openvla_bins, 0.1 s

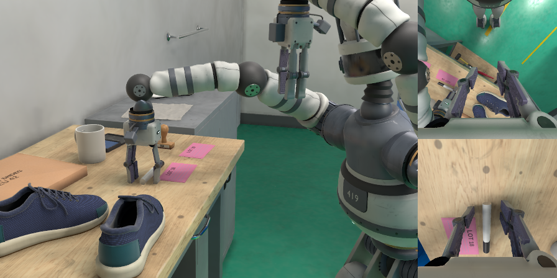R -167 94 1147, 0 95 32, -97 -8 25, 53. L 172 -110 948, 0 95 32, 35 30 -89, 40. Camera 1376, 0 -95 -32

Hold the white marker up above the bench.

128 128 128 128 128 128 0 128 128 128 128 128 128 86
